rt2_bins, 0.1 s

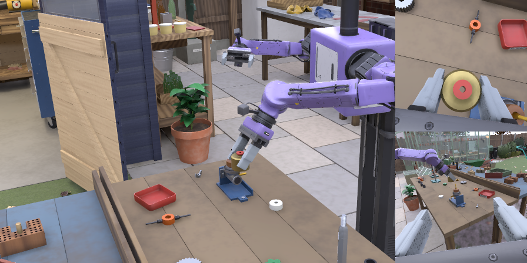R 397 -253 1060, 33 94 -7, 94 -33 11, 94. L 544 393 935, 59 15 -79, 24 -97 0, 51. Camera 822 1690 1543, -12 -93 -36, -99 15 -6

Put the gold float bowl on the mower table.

0 128 128 128 128 128 128 0 128 132 123 128 128 132 145
